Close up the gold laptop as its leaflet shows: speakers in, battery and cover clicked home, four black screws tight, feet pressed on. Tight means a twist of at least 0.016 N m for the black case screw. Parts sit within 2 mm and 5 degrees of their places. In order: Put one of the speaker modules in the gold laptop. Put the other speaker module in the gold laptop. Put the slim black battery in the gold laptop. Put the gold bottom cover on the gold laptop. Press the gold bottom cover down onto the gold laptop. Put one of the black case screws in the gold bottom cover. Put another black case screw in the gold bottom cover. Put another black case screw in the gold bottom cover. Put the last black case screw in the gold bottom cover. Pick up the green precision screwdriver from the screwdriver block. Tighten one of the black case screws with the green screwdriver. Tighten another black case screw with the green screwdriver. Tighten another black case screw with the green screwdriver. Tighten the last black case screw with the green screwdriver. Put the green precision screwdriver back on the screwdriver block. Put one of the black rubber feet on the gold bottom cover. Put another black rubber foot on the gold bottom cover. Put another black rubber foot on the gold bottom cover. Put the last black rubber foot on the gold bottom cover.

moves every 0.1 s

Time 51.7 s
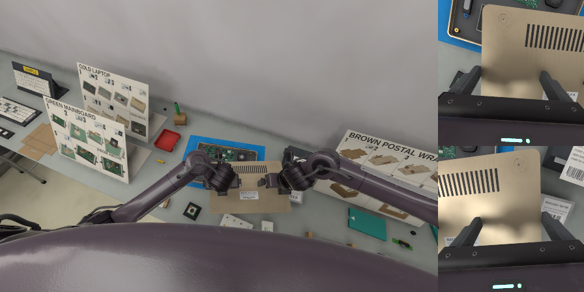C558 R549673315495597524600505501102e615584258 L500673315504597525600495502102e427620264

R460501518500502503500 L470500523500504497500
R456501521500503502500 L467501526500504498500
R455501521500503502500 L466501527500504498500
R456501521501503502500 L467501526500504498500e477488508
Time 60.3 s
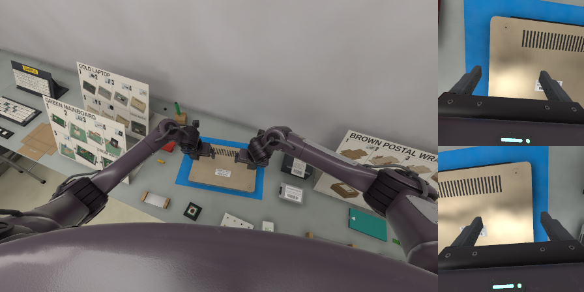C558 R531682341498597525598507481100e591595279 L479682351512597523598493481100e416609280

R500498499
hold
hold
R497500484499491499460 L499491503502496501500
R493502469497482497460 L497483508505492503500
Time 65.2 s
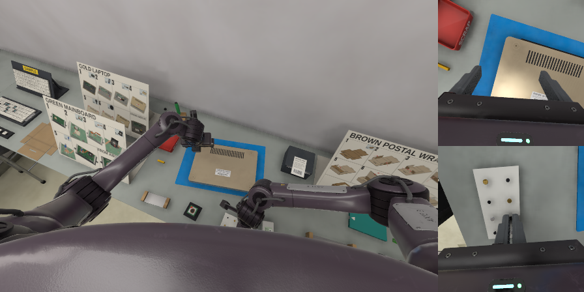C558 R522699281499600500539500592004e592598276 L477671357500594534600500500100e418609281

R500490499
R500486499
R500490499
hold
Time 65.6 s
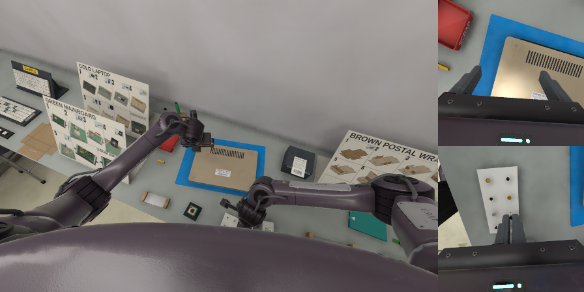C558 R522695281499600500539500592004e593597276 L477671357500594534600500500100e418609281

hold
hold
R502488507500509500500
R506477517500519500500
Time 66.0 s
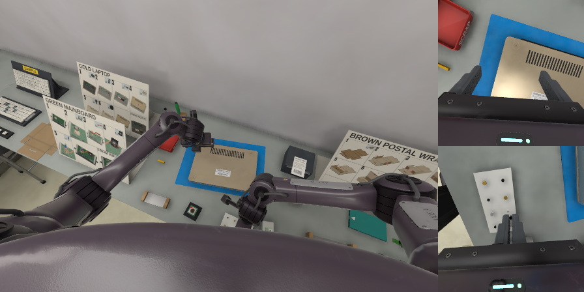C558 R522691284499600500548500588004e593596276 L477671357500594534600500500100e418609281

R510478530500526499500
R513484540500530499500
R515491547500532500500
R516498548500532500500
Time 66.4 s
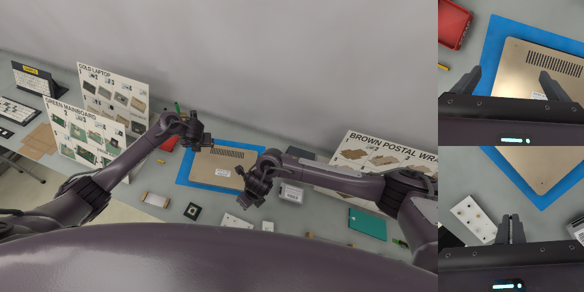C558 R529685302500600500582500557004e595593277 L477671357500594534600500500100e418609281

R514502543500529500500
R511504536501524500500
R507506524501517500500
R504508511501511500500
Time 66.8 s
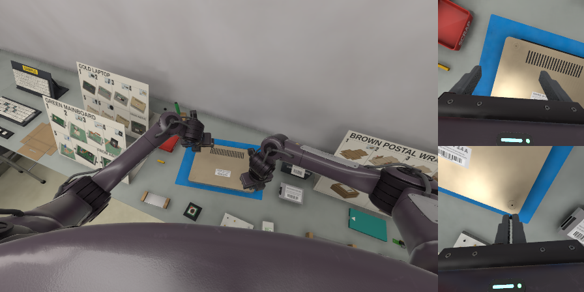C558 R533688316500600500596500527004e593593279 L477671357500594534600500500100e418609280

R501506503
R500502500500501500500
hold
R500499499
R500500499
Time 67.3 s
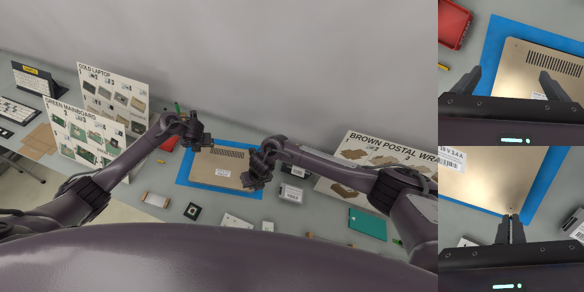C558 R533689317500600500597500525004e592594279 L477671357500594534600500500100e418609280

R500506501
R499512502
R499512501
R499509500
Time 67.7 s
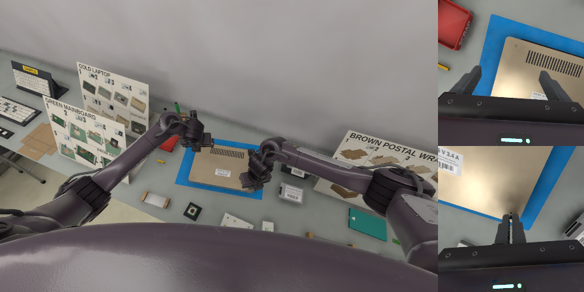C558 R533693318500600500597500525004e591595279 L477671357500594534600500500100e418609280

R500504499
hold
hold
hold
R500500500
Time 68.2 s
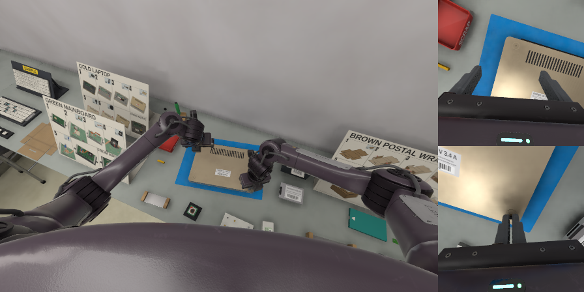C558 R533694318500600500597500525004e590595279 L477671357500594534600500500100e418609281

R500501500
R500501499
R500501498
hold
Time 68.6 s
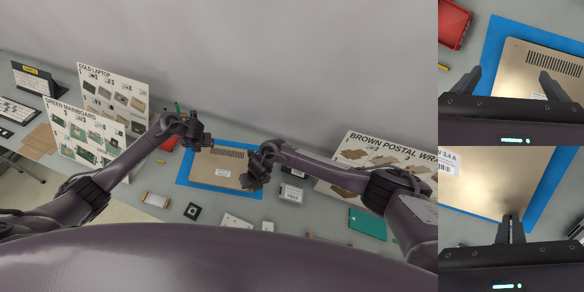C558 R533695318500600500597500525004e590596279 L477671357500594534600500500100e418609280

R501500499
hold
R500501500
hold
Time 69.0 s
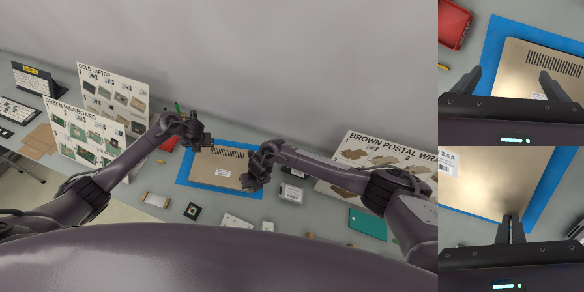C558 R533696318500600500597500525004e590596279 L477671357500594534600500500100e418609281

R499500499
R500500499
R501501498
R501501499
hold
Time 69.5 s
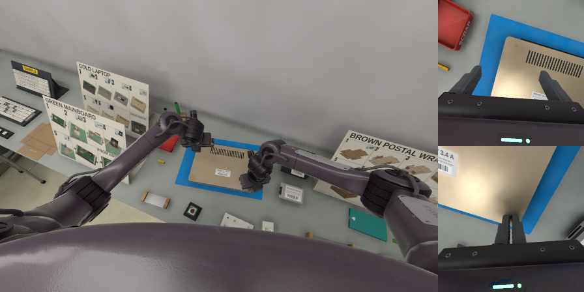C558 R533696318500600500597500525004e590596279 L477671357500594534600500500100e418609281

hold
hold
R500500499500500500510
hold
R500499499
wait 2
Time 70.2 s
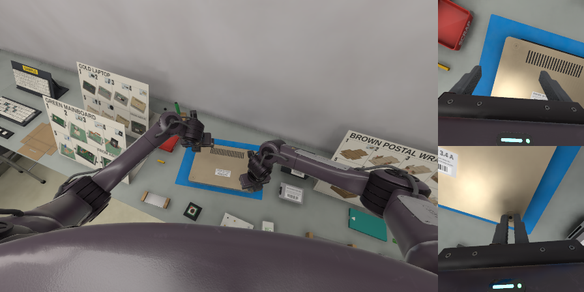C558 R533696318500600500597500525014e590596279 L477671357500594534600500500100e418609280

hold
R500493499
R500481499
R500480499
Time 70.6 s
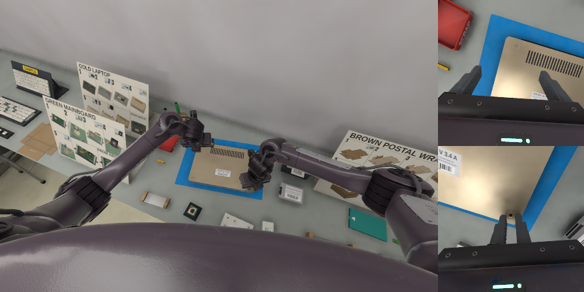C558 R533692318500600500597500525014e591595279 L477671357500594534600500500100e418609280

R500490499
hold
hold
R512494492503504500500 L507501484499504500460
